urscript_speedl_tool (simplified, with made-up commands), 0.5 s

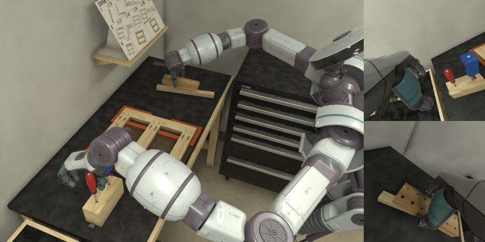R 5 1061 1546, 4 100 8, 30 -9 95, 54, tips 22 20 153, 29 94 155, 5 94 155. L -275 824 625, -1 100 1, 97 1 -24, 70, tips 21 -12 153, 30 -103 155, 6 -103 154. Base. Camera 1154, 2 66 75, 100 -3 0

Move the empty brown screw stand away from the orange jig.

right: speedl(in_tool([0.062, 0.217, 0.014, -0.20, 0.00, 0.05]), a=5)
right: rq_move(172)
right: set_thumb([-0.003, 0.000, 0.000])
right: set_index([0.000, 0.000, 0.000])
right: set_middle([0.000, 0.000, 0.000])
left: speedl(in_tool([0.000, 0.000, 0.000, 0.00, 0.00, 0.00]), a=5)
left: rq_move(104)
left: set_thumb([0.000, 0.000, 0.000])
left: set_index([0.000, 0.000, 0.000])
left: set_middle([0.000, 0.000, 0.000])
set_base([0.000, 0.000, 0.000])
